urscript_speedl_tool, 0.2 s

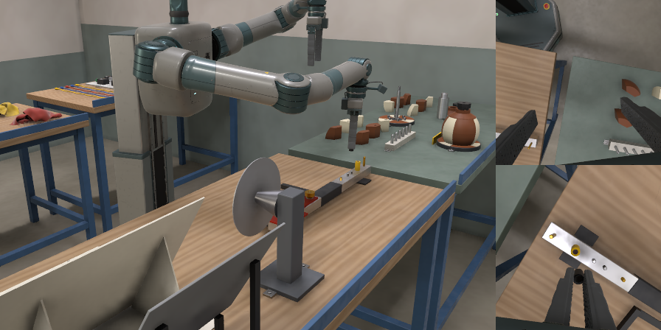R 352 517 1660, -2 100 -1, -21 -1 -98, 15. L 258 279 2002, 0 100 0, 31 0 95, 128. Base. Camera 648, 0 33 94, 100 1 0

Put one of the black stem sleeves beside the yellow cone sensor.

speedl(in_tool([0.106, -0.150, 0.017, 0.00, 0.00, 0.00]), a=5) # right
rq_move(255) # right
speedl(in_tool([0.000, 0.002, 0.000, 0.00, 0.00, 0.00]), a=5) # left
rq_move(0) # left
set_base([0.000, 0.000, 0.00])
